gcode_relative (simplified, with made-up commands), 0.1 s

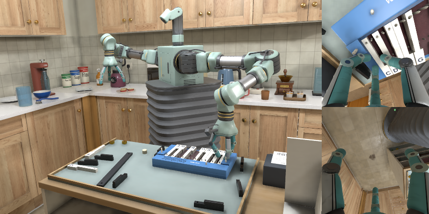R 375 -252 277, 0 0 -100, 0 100 0, 142, tips 0 -82 147, 71 41 147, -71 41 147. L 77 591 56, 1 -3 -100, 71 -70 3, 26, tips 0 22 146, 18 -10 147, -18 -10 146. Base. Camera 618 1488 505, -30 -93 -23, -95 32 -4

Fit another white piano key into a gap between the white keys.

T1 G91 G1 X-0.2 Y0.3 Z0.1
T2 G91 G1 X13.3 Y-10.1 Z9.2 A0.0 B0.0 C-1.0 S26.7
